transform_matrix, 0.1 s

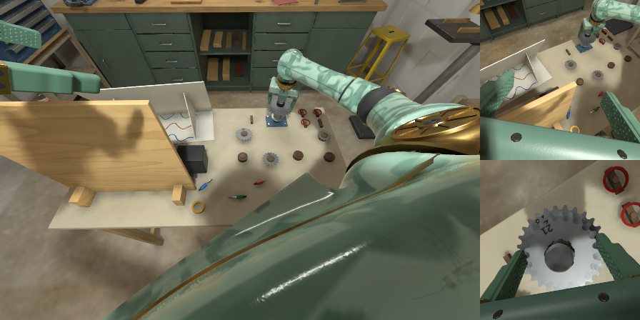R 489 -536 114, 19 -23 -96, -79 -62 0, 87. L 401 21 506, 35 -71 -61, -93 -33 -15, 110. Base. Camera 92 -39 621, 43 -30 -85, -57 -82 0
right matrix: 0.591 -0.785 0.185 0.489 -0.751 -0.619 -0.230 -0.536 0.296 -0.003 -0.955 0.114; gripper: 0.087
left matrix: 0.089 -0.933 0.348 0.401 -0.620 -0.325 -0.714 0.021 0.779 -0.152 -0.608 0.506; gripper: 0.110
base: 0.000 0.000 0.000

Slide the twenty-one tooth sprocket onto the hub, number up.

right matrix: 0.584 -0.791 0.183 0.489 -0.756 -0.612 -0.232 -0.537 0.295 -0.003 -0.955 0.113; gripper: 0.099
left matrix: 0.089 -0.933 0.348 0.401 -0.620 -0.325 -0.714 0.021 0.779 -0.153 -0.608 0.506
